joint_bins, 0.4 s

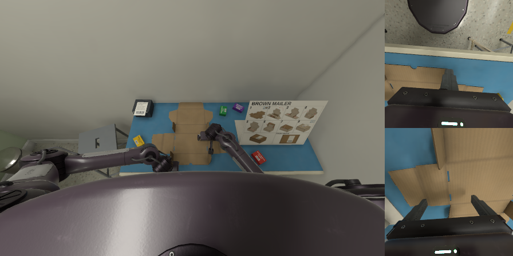R joints -1 15 -29 94 -16 -73 48, 439 -108 61, 25 -1 -97, 2 100 0, 110. L joints 35 44 -90 112 -49 -58 134, 274 118 57, 18 0 -98, 2 100 0, 0. Torso joints 905. Base. Camera 118 -1 798, 48 -1 -88, -2 -100 0

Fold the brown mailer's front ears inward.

128 128 128 128 128 128 128 254 128 127 128 127 128 128 128 1 128 128 128 128
